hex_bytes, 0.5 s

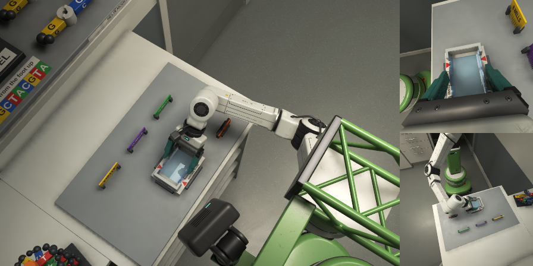R -78 1241 404, -36 76 -54, -83 0 56, 85. Base. Camera 1303, -1 93 38, 100 1 0

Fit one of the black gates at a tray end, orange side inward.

8538037847FB80B7FA068800800800
